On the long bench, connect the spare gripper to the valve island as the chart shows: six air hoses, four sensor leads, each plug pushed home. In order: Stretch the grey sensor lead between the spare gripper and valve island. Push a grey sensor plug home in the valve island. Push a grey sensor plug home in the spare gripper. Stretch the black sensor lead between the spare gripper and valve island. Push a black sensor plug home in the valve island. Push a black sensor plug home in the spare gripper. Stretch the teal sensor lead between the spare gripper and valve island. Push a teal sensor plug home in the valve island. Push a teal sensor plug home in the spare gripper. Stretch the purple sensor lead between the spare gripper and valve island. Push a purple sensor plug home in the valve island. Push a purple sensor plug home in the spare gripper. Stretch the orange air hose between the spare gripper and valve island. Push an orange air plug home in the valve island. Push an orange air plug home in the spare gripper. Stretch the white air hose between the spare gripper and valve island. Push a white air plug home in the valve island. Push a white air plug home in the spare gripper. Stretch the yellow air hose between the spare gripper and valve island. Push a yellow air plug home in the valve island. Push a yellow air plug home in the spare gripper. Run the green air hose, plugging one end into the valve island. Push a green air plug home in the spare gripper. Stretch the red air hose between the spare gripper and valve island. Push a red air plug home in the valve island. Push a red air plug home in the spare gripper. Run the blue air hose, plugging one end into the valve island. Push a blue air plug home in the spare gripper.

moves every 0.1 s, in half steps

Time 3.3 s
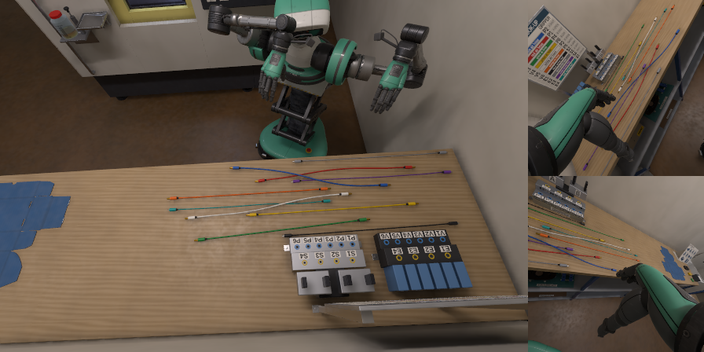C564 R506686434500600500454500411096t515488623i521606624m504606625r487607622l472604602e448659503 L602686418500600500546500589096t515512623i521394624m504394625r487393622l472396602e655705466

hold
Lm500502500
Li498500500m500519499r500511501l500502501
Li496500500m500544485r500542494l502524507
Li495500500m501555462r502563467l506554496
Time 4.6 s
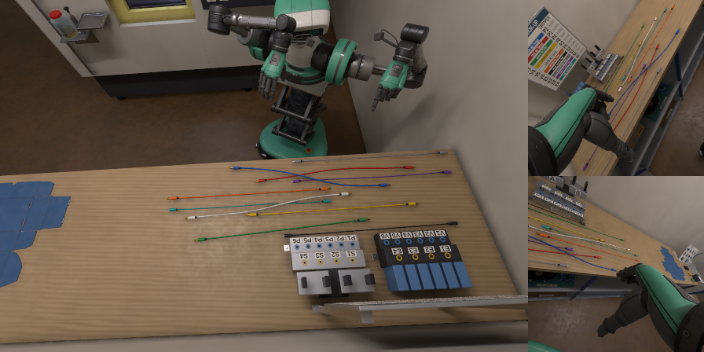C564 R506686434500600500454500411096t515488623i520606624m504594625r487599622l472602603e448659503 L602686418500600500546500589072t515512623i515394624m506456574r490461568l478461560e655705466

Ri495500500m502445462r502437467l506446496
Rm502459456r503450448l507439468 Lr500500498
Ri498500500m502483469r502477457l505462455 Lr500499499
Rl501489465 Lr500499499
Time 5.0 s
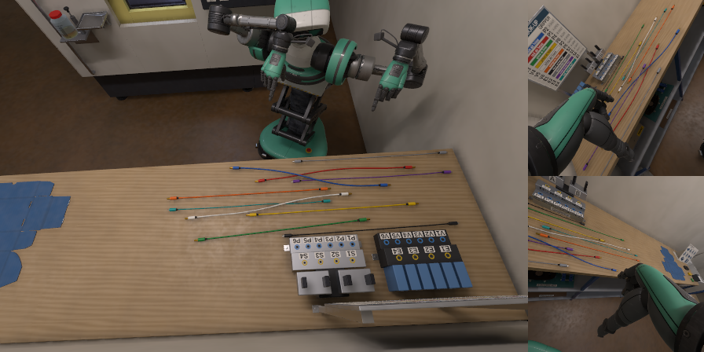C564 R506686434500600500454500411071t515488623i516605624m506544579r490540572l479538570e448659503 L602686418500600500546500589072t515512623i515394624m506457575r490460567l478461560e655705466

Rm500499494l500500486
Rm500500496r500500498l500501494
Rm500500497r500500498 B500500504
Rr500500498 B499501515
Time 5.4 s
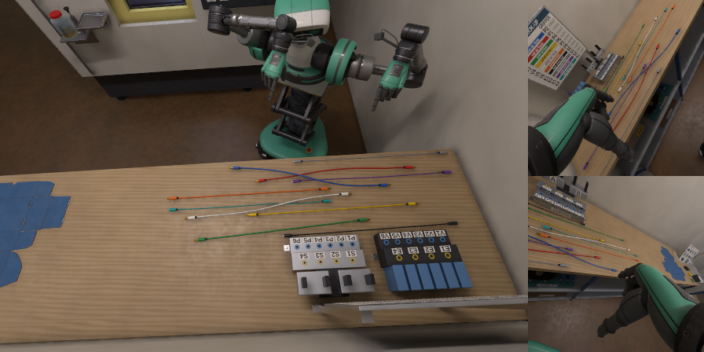C564 R507686434500600500455500411072t515488623i515605624m506544575r490539569l478539560e448659503 L603686418500600500545500589072t515512623i515394624m506457575r490460566l478461560e655705467

Rr500500498 B499502529
B498503543
Rr500500498 B498503556
Rr500501499 B497503567
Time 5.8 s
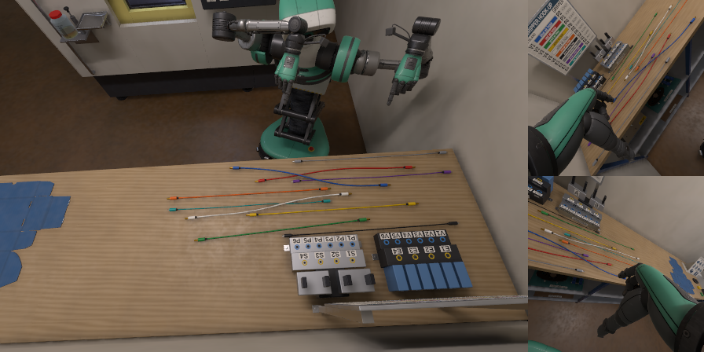C564 R522686430500600500467500406072t515488623i515605624m506544575r490539567l478539560e454659492 L619686427500600500533500594072t515512623i515394624m506457575r490460566l478461560e663705479

Rr500501499 B498504574
B497504577
B497504577
B497504575
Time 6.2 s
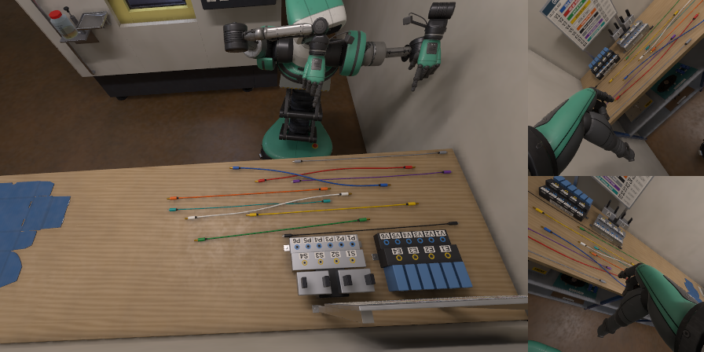C564 R547686427500600500488500401072t515488623i515605624m506544575r490540566l478539560e466659474 L642686445500600500512500599072t515512623i515394624m506457575r490460566l478461560e674705506

R499498503 L499498503 B498504569
B497503559
B498503547
B499502533
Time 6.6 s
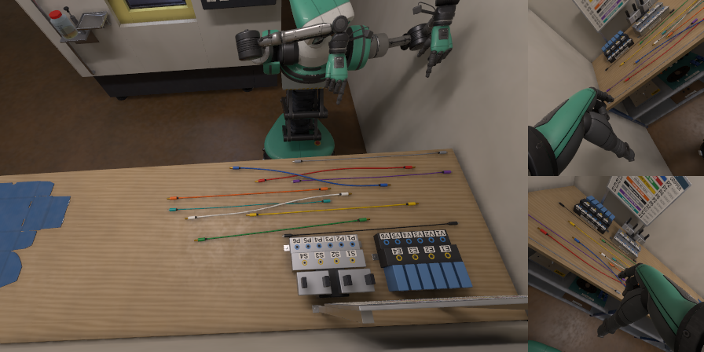C564 R565686429500600500504500400072t515488623i515605624m506544575r490540566l478539560e480659462 L657686462499600500496500600072t515512623i515394624m506457575r490460566l478461560e678705529

B500501518
hold
hold
hold
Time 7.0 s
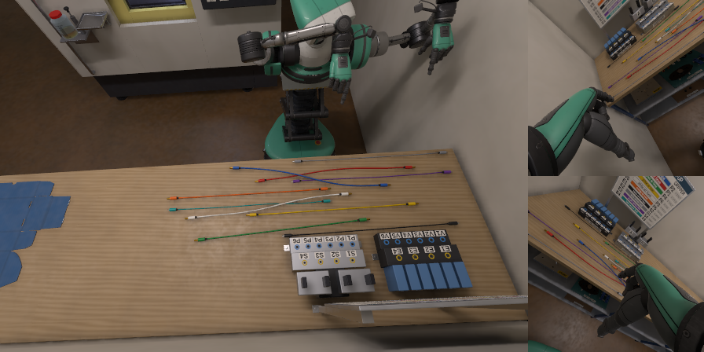C564 R567686429500600500506500400072t515488623i515605624m506544575r490540566l478539560e482659459 L658686464500600500494500600072t515512623i515394624m506457575r490460566l478461560e678705533

hold
hold
hold
L500500500
L501500497
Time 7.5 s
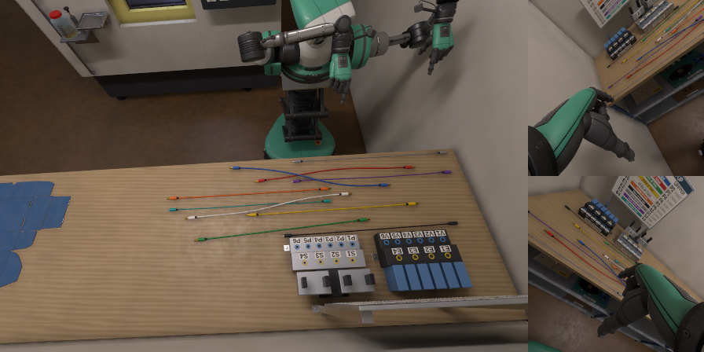C564 R567686429500600500506500400072t515488623i515605624m506544575r490540566l478539560e482659459 L658686464500600500494500600072t515512623i515394624m506457575r490460566l478461560e678705533

L505502496499500503500
L508504492e501506497
L509504492499498503500e502510495
L509504490499498503500e502508495
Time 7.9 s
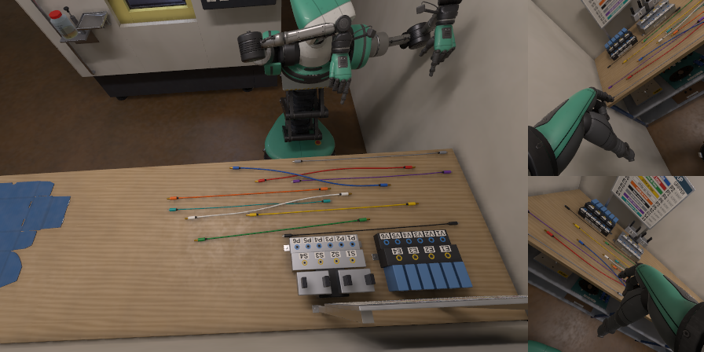C564 R567686429500600500506500400072t515488623i515605624m506544575r490540566l478539560e482659459 L660687462498600499493500600072t515512623i515394624m506457575r490460566l478461560e679706532

L510506487498498505500e501508497
L513508486498500505500e501510497
L514510483498498505500e502512495
L516512480498498505500e503514492
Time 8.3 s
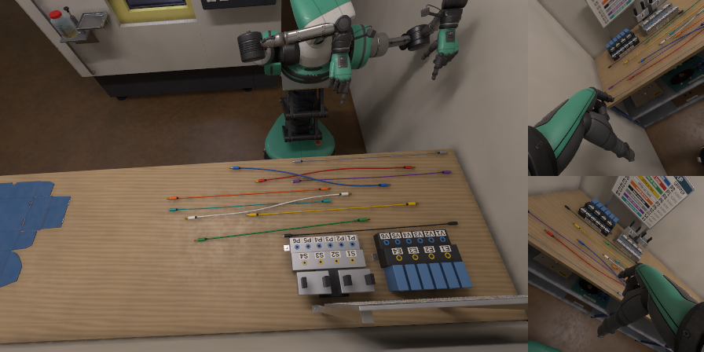C564 R567686429500600500506500400072t515488623i515605624m506544575r490540566l478539560e482659459 L662689459494600498492501600072t515512623i515394624m506457575r490460566l478461560e679707531

L517514478498498505500e503512492
L518514477499500507500e503514492
Re500500500 L518516475499498507500e501514491
L518518471499498507500e500514489
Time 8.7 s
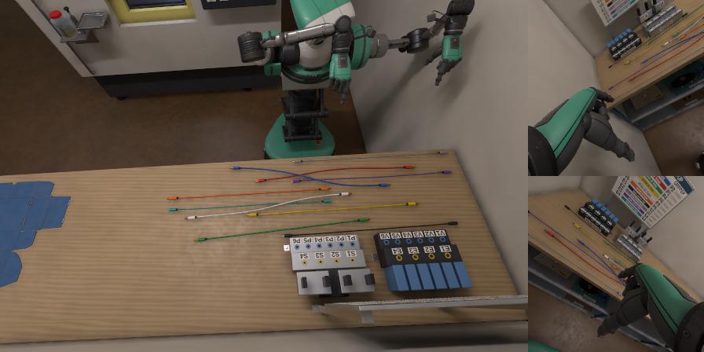C564 R567686429500600500506500400072t515488623i515605624m506544575r490540566l478539560e482659459 L666692454489599497492502600072t515512623i515394624m506457575r490460566l478461560e679710529

Re500498500 L517518469496498506500e501516487
L518522466498500505500e500518485
L516520465498500505500e500516485
L515526463498500505500e500516485
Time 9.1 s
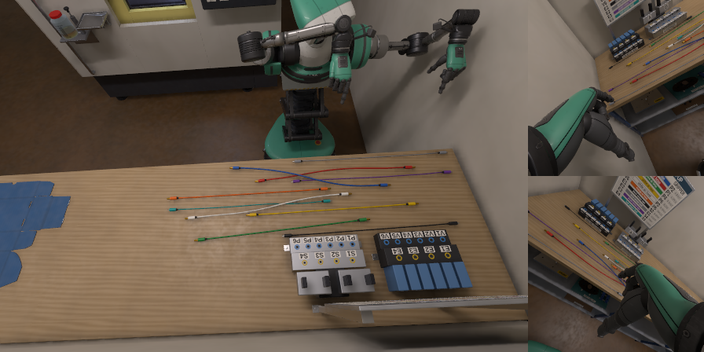C564 R567686429500600500506500400072t515488623i515605624m506544575r490540566l478539560e482659459 L669697447484599496491503600072t515512623i515394624m506457575r490460566l478461560e679713526

L514526461498500505500e500514480
L514526457e500516480
L512526456499500503500e500514474
L509526455e500512478
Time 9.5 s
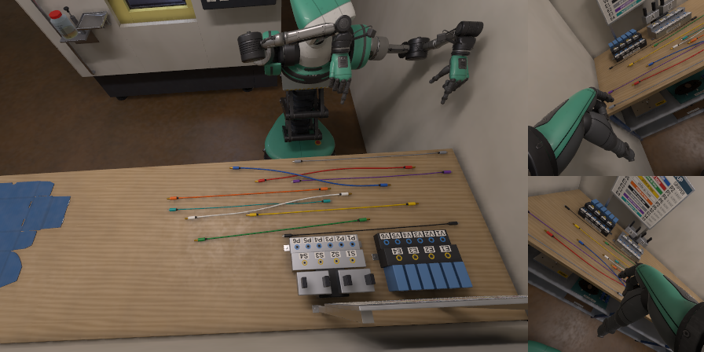C564 R567686429500600500506500400072t515488623i515605624m506544575r490540566l478539560e482659459 L671702438481598495492503600072t515512623i515394624m506457575r490460566l478461560e679716522

L506528454e500510478
L506530452e499510472
L506528452499502498500e499510472
L504528453498502496500e498508470
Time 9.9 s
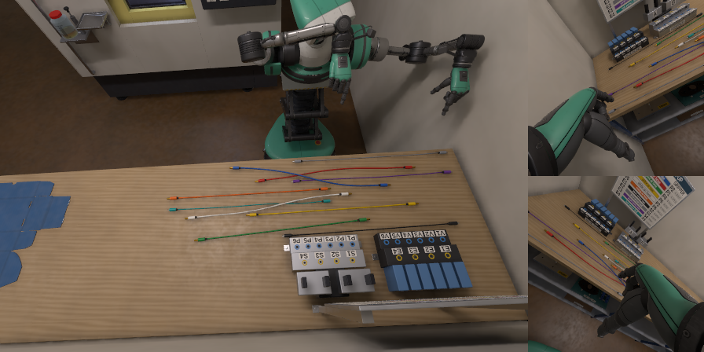C564 R567686429500600500506500400072t515488623i515605624m506544575r490540566l478539560e482659459 L672708428482598496493503600072t515512623i515394624m506457575r490460566l478461560e679717517

L504528453500502496500e498504470
L501526452499502494500e498502475
L502526454501502493500e498498475
L503526455501500491500e498498475
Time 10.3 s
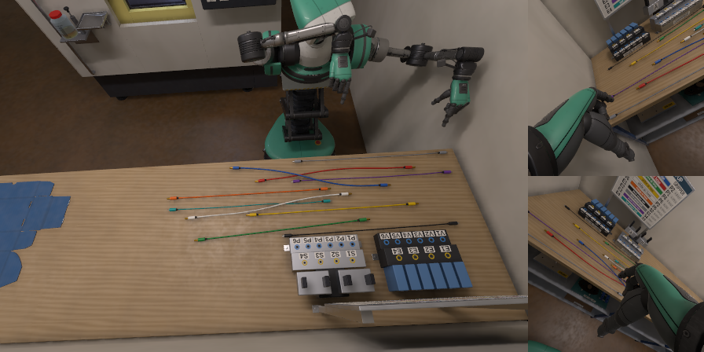C564 R567686429500600500506500400072t515488623i515605624m506544575r490540566l478539560e482659459 L672714418486599497495502600072t515512623i515394624m506457575r490460566l478461560e679717511

L503524457501500491500e498498475
L503522457500500489500e497496473
L506518458499502487500e497492477
L508518462501502487500e498488479
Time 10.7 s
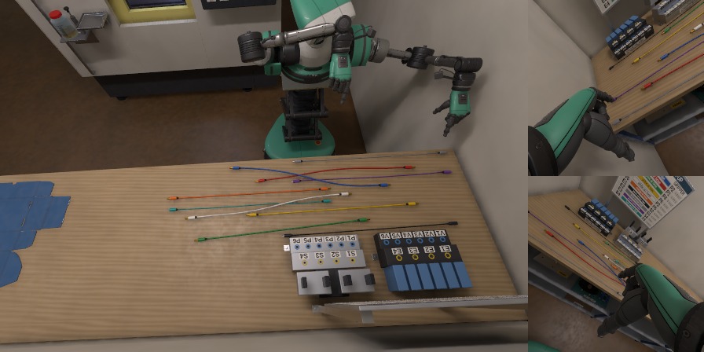C564 R567686429500600500506500400072t515488623i515605624m506544575r490540566l478539560e482659459 L673718409494600498497502600072t515512623i515394624m506457575r490460566l478461560e678716506

L510518467501500487500e498486481
L513516469501498487500e499486487
L514512472500498485500e499482487
L518510475500500485500e499482487
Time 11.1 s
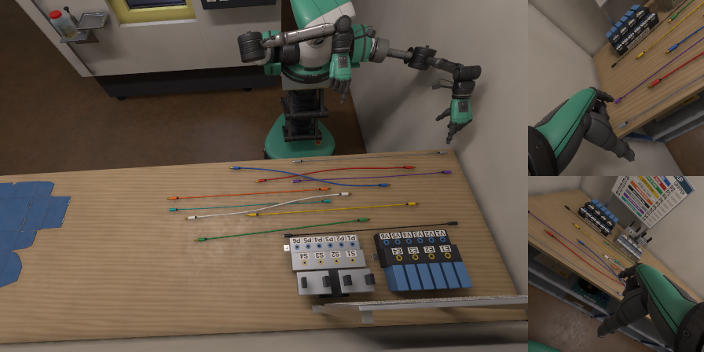C564 R567686429500600500506500400072t515488623i515605624m506544575r490540566l478539560e482659459 L676721402504600499497501600072t515512623i515394624m506457575r490460566l478461560e678713502

L518510477500500485500e499486492
L520508481500498485500e499482494
L521506482502498484500e499482492
L522504486502498484500e499486492
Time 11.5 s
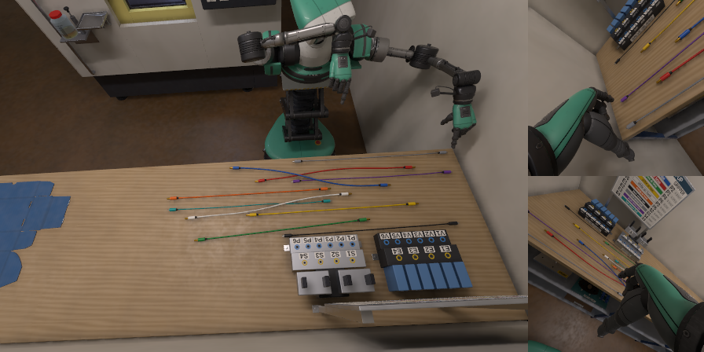C564 R567686429500600500506500400072t515488623i515605624m506544575r490540566l478539560e482659459 L680723398515599500496501600072t515512623i515394624m506457575r490460566l478461560e678709500

L523504488501498487500e499486494
L524504490501498487500e500484500
L523502492501498487500e500486500
L521500493500498489500e499488498
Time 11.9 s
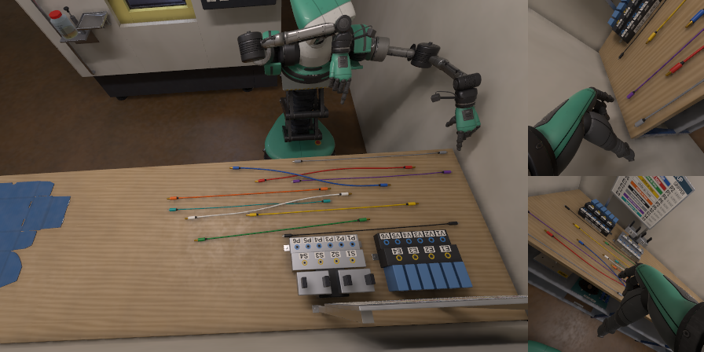C564 R567686429500600500506500400072t515488623i515605624m506544575r490540566l478539560e482659459 L685723396525597501495500600072t515512623i515394624m506457575r490460566l478461560e677706499

L522500495500498489500e500492500
L520498496501498491500e500490500
L519502498501498491500e500492500
L516498497501498493500e500492500
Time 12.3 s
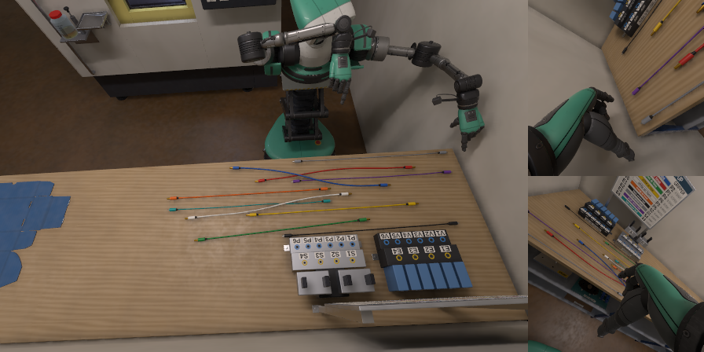C564 R567686429500600500506500400072t515488623i515605624m506544575r490540566l478539560e482659459 L690723395531595502493500600072t515512623i515394624m506457575r490460566l478461560e677705499

L513498501501498493500e500492500
L509498501e500496500
L506498499500500496500e500496500
L504500500
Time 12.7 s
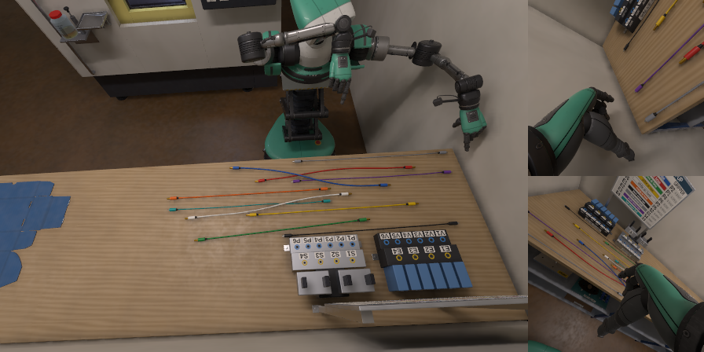C564 R567686429500600500506500400072t515488623i515605624m506544575r490540566l478539560e482659459 L692723395534594503493500600072t515512623i515394624m506457575r490460566l478461560e677703499

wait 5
L501498502
hold
hold
R496504495 L500500500
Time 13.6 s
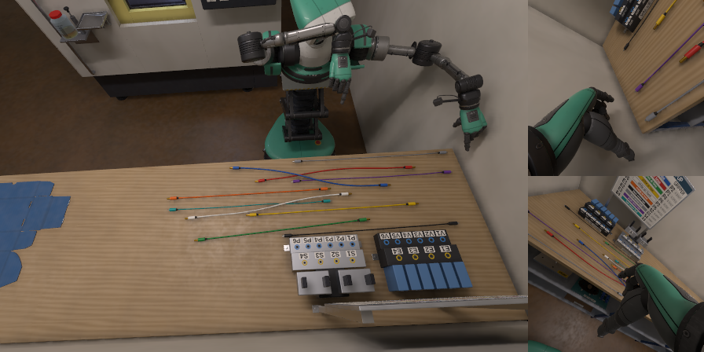C564 R567686429500600500506500400072t515488623i515605624m506544575r490540566l478539560e482659459 L692723395534594503493500600072t515512623i515394624m506457575r490460566l478461560e677703499

R476534473500498504500t500506501i500495501 L500508500t500494501i500505501
R452566449498496512500t500511501i500489501 L500518500t500489501i500511501
R439584433499496513500t500512501i500488501 L498524501t500488501i500512501
R437586429499496513500t500511499i500487495 L497524499t500489499i500513495
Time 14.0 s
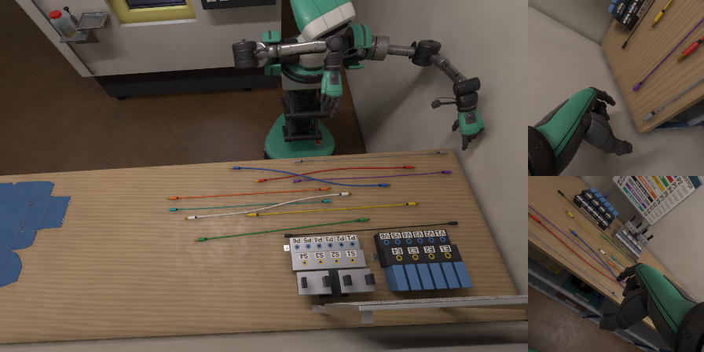C564 R557699419493600499508500400054t515499624i516593625m506544575r490540566l478539560e476665456 L692727395534594503493500600054t515501624i515407625m506457575r490460566l478461560e678704500

R438586431497496514500t500511494i500487487 L500522500t500489494i500514487
R439584433498496516500t500512485i500487483e462536492 L503524501t500488485i500513483
R437584433498496516500t501511484i501490488e467534494 L501524502t501489484i501510488
R437584433496494517500t501509488i501490495e471536493 L500522500500498500500t500491488i501510495
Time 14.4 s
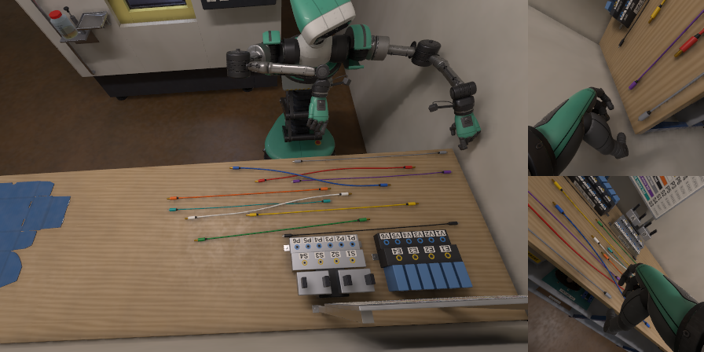C564 R544716405482598498511500401030t516515610i516576608m506544575r490540566l478539560e468673454 L692732395534594503493500600030t516485610i516424608m506457575r490460566l478461560e678705501

R439586433497494519500t501511495i501490499e475538491 L500522500t501489495i501510499
R439586433497494519500t501510498i502488500e480534493 L500522500t501490498i502512500
R439588433497494519500t501511500i501495500 L499526503t502489500i501505500
R443580437497494519500i501495500 L500522500t501493500i501505500
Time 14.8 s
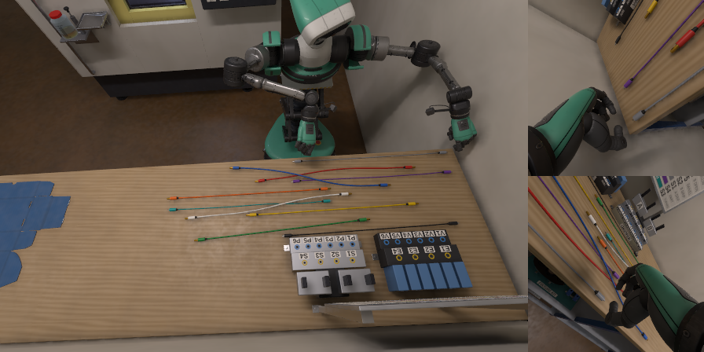C564 R531734391470595496516501401012t517527607i518565608m506544575r490540566l478539560e464680453 L692737395534594503492500600012t517473607i518435608m506457575r490460566l478461560e678706502

R463548459t500505500i500497500 L500512500t500495500i500503500
R485518485t500500499i500497499 Lt500500499i500503499
Rt500503497i501490496m500500498r500500498l501500498 Lt500497497i501510496m500500498r500500498l501500498
Rt500501500i500499500m500500499r500500499l501500500 Lt500499500i500501500m501500500r501500500l501500500
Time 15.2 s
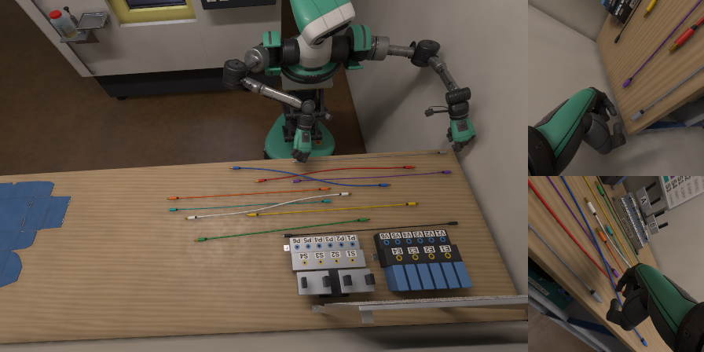C564 R528738387467594495517500401005t517531605i519558606m506544573r490540565l479539559e463683452 L692738395534594503492500600005t518469605i519442606m506457573r490460565l479461559e678706502

Rt500503499i500497499l500500499 Lt500497499i500503499m500500499r500500499l500500499
Rt500500501i499504502m500500501r500500501l500500501 Lt500499502i499496502m500500501r500500501l500500501
Rt500500501 L499498498t500500501
R502496499
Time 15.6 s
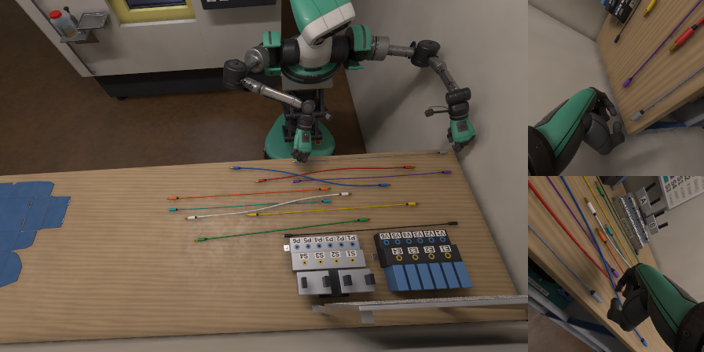C564 R528738387467594494517500401005t517532606i518561608m506544574r490540566l479539560e463683452 L692738395534594503492500600005t517467607i518439608m506457574r490460566l479461560e678706502

hold
L500500500
hold
hold
R512508502498504516500 L486506497500502485500
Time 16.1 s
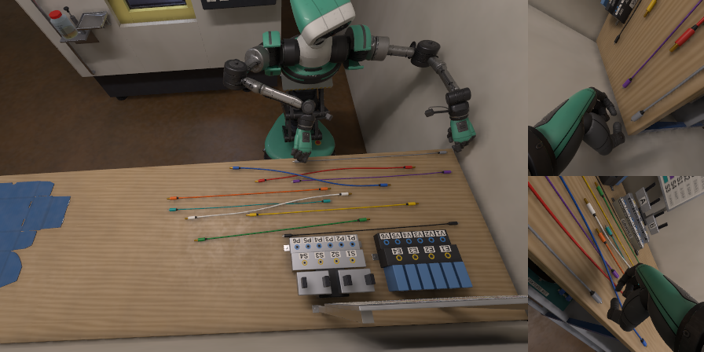C564 R528738387466594494517500401006t517532607i518562608m506544574r490540566l479539560e463683452 L692738395535594503492500600005t517468607i518439608m506457574r490460566l479461560e678706502

R523514503495506530500 L472514495502504469500
R530518505497508538500 L465520493503504462500
R529518503497510538500 L466520493501504462500
R528518503495510539500 L465518493501504462500
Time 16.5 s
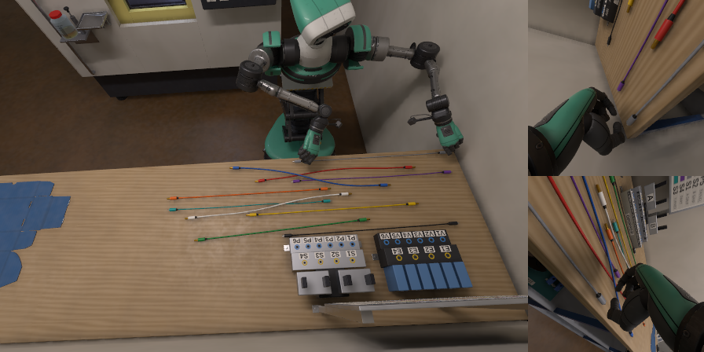C564 R533741387443582495510501401006t517532607i518562608m506544574r490540566l479539560e478681446 L686742394558582502495501600005t517468607i518439608m506457574r490460566l479461560e678708500

R526518504495508535500 L467516494502504464500
R516510502497504523500 L477508497503502477500
R507504501
L498498501
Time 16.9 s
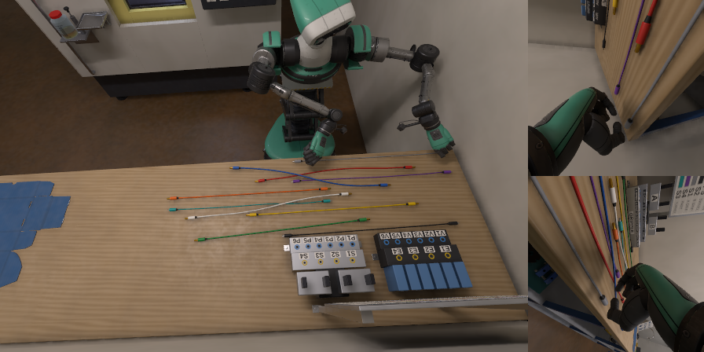C564 R535743387432573495507500400006t517532607i518562608m506544574r490540566l479539560e490682444 L683743393568573503496500600005t517468607i518439608m506457574r490460566l479461560e677709497

hold
hold
hold
R500520500500498500500 L502520499500504500500
R499538503 L503540501500506500500
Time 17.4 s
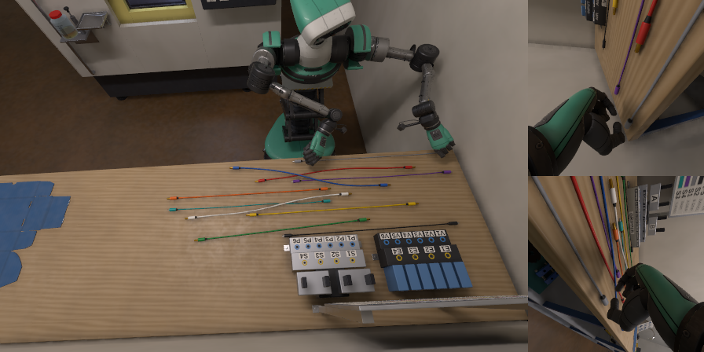C564 R535744387432573495508500400006t517532607i518562608m506544574r490540566l479539560e490682444 L683744393568573502497500600005t517468607i518439608m506457574r490460566l479461560e677709498

R499544503500496500500 L504548500
R501534502t500503500i500497500 L504538500498504501500t500497500i500503500
R500520500t500505500i501495500 L500526500t500495500i501505500
R500510500i501495500 L499514503i501505500
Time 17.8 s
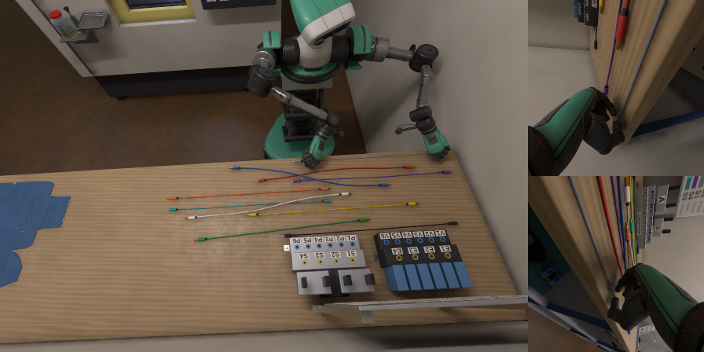C564 R535751388432573494509500400002t517534607i518559608m506544574r490540566l479539560e490685443 L684752393568573500500500600002t517465607i518441608m506457574r490460566l479461560e677710499

Ri501495500 Li501505500
Ri500495500 L500504500502500499500i500505500
Rt500501500i500495500 Lt500499500i500505500e499494498
Rt500502499i500495499 L501504502t500498500i500505500
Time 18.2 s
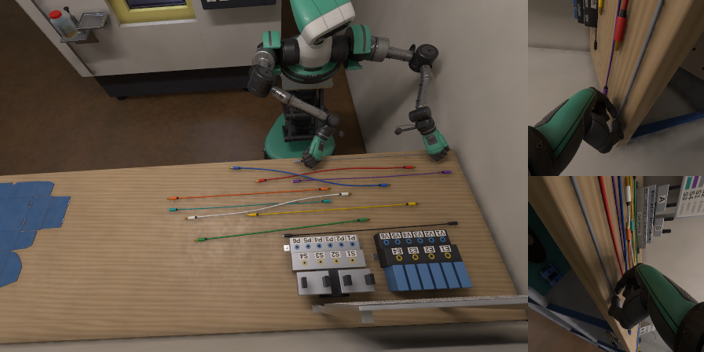C564 R535752387432573494509500400000t517537607i519554608m506543574r490540566l479539560e490685443 L683752393568573500500500600000t517463607i519446608m506457574r490460566l479461560e677710499

Rt500504500i501495499 Lt500497500i501505499
Rt500505499i501495498 Lt500495499i501505498
Rt500505499i500497499 Lt500495499i501506498
Rt501509495i502491495m500500499r500500499l500500499 Lt500499499i500502499
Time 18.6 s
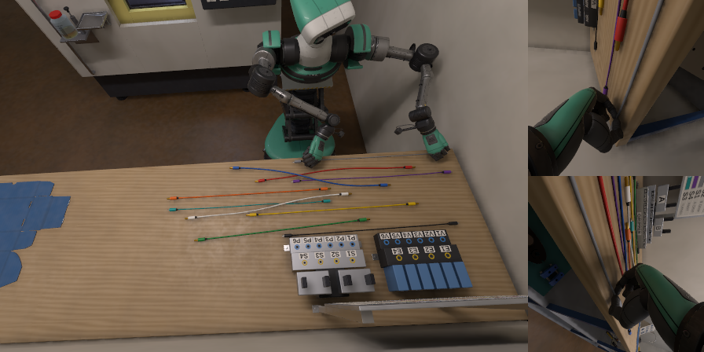C564 R535752388432573494509500400000t517538608i519553609m506543574r490540566l479539560e490685443 L683752393568573500500500600000t517461607i519447609m506457574r490460566l479461560e677710499

Rt503516489i504484489m500500497r500500497l501500497 Lt501491494i502509494m500500499r500500498l500500498
Rt503523483i504479482 Lt503483488i504516488m500500497r500500497
R501502502i503479483m500500497r500500497l501501497 L503502501t503478484i505521484l501500497
R501472502500502500500m500500497r500500497l501500497 L498474501500498500500i505520485m500500497r500500497l501499497
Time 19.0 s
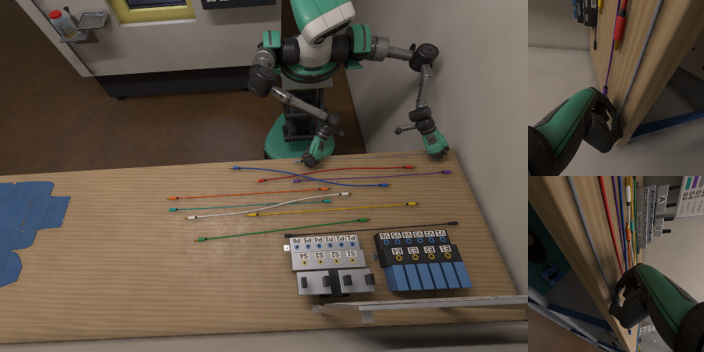C564 R535752388432573494509500400000t518539607i519552608m506544571r490540563l479539557e490685443 L683752393568573500500500600000t518460606i519448607m506457572r490460564l479461558e677710499

R503434501499504498500m500500497l500500498 L496438502499496503500t503479485m500500497r500500497
R509416501498510494500t503519486i504482486m500500497r500500497l500500498 L490416502496490506500t503481487i504517487m500500497r500500497l501500498
R512422503496516491500t502515490i503485490m500500497r500500497l500500498 L484422504495482509500t502485491i503513491m500500497r500500497l500500498
R522440506495526487500t501511493i502489493m500500497l500501498 L476438504494474511500t501489494i502510494m500500497l500500498
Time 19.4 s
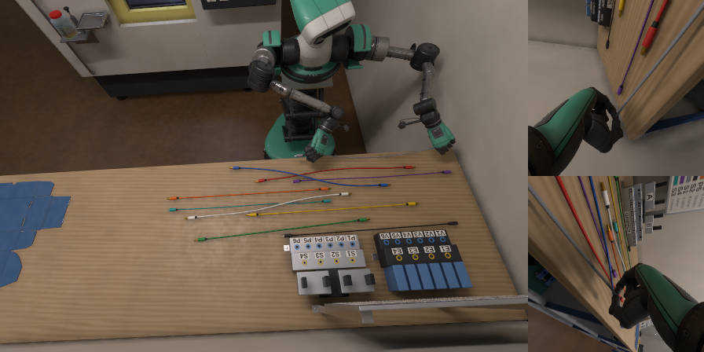C564 R537738388435576497503498400000t518539607i519552608m506544567r490540560l479540554e490680445 L682739394565576503493502600000t518461606i519449608m507457568r490460560l479460555e677708497

R528454505493534483500m500500497r500501497l500501498 L471452504491466515500m500500497r500499497l500500498
R533464506492538482500m500500497l500501498 L467460503490462517500t501488493i502511493m500500497l500499498
R535466507491540480500m500501498 L466464506489458520500t502486491i503513491m500500497r500499498l500499498e485484461
R536466508491542480500r500501499l500501499 L465464509489458520500m500499498
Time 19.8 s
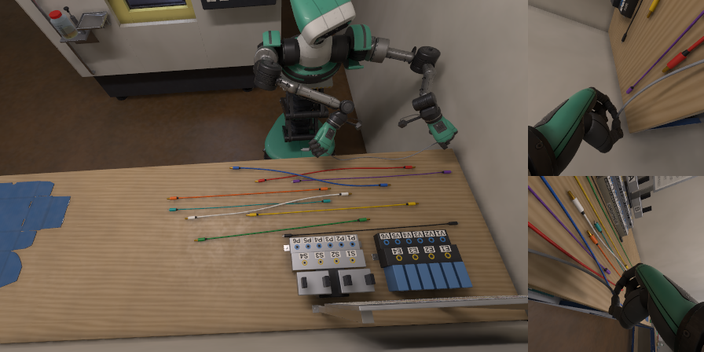C564 R543730390446584508477494403000t518538607i520552608m506544563r490541557l478541551e498679445 L675731395554583513468506594000t518461607i519449608m507457564r490459557l479459552e674706490

R534466509491542480500m500501499e548486510 L465464509489458520500t501488493i502511493r499499499l500499499
R534466507490540481500r500502499e546474517 L464464507489458520500t502487492i503512492m500499499
R534464509490540481500t501512492i502488492e544488512 L464464507489458520500t502485490i503514490r500499499
R533468510491540480500t502513492e536510502 L464466507489460520500t502487492i503512492m500499499r500499499
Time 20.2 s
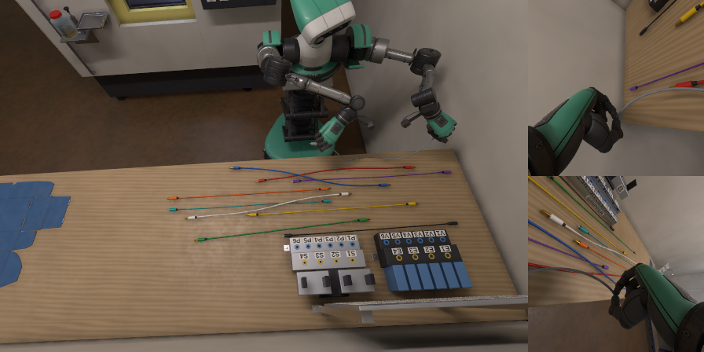C564 R551723392462591516449493414000t518538607i519552608m506545562r490542556l478542551e507676447 L667724397536591519440507580000t518461607i519449608m507455563r490458556l478458551e671702483

R529470507491538478500t501512493i502489493r499501500e527510502 L460468504489462520500t502485490i503514490
R525468498488534477500e521502504 L456464499485464522500t502484490r500499499
R524464494484530477500 L449464493483470522500t501489494i502510494l500500499
R519464490481524476500 L444462487479476522500
